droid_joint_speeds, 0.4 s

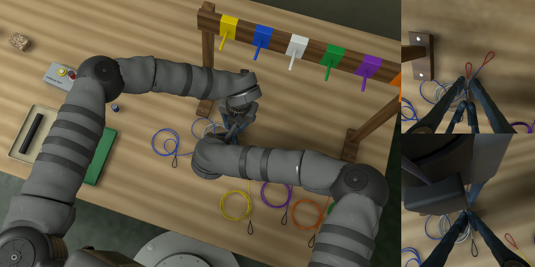R joints 88 3 -120 102 -155 86 -89, 507 51 32, 51 -2 -86, -3 -100 0, 1. L joints 86 16 -113 79 -110 79 45, 554 59 15, -3 0 -100, 8 -100 0, 17. Camera 178 -36 1142, 26 15 -95, 44 -90 -2

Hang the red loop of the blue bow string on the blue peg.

[0.00, 0.00, 0.00, 0.00, 0.00, 0.00, 0.00, 1.00, 0.00, 0.00, 0.00, 0.00, 0.00, 0.00, 0.00, 1.00]
